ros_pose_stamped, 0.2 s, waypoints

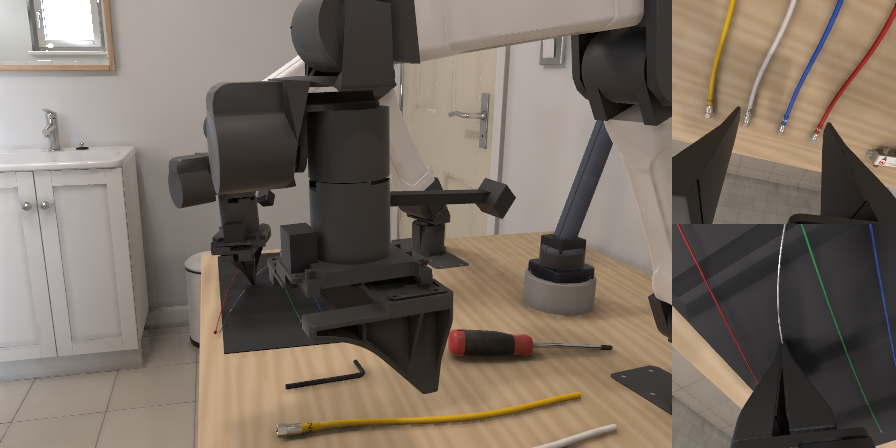R 414 -233 14, -6 3 -100, -92 39 7, 0. L 397 296 122, -3 0 -100, 2 100 0, 75. Camera 590 681 337, -32 -91 -25, -94 33 -1
right_pose: {position: {x: 0.4140, y: -0.2332, z: 0.0140}, orientation: {x: 0.552, y: -0.833, z: -0.030, w: 0.017}}
right_gripper: {position: 0.0000}
left_pose: {position: {x: 0.3971, y: 0.2957, z: 0.1225}, orientation: {x: -0.010, y: -1.000, z: -0.001, w: 0.013}}
left_gripper: {position: 0.0750}

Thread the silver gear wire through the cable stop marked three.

right_pose: {position: {x: 0.4112, y: -0.2409, z: 0.0143}, orientation: {x: 0.576, y: -0.817, z: -0.032, w: 0.011}}
left_pose: {position: {x: 0.3971, y: 0.2957, z: 0.1224}, orientation: {x: -0.010, y: -1.000, z: -0.001, w: 0.013}}
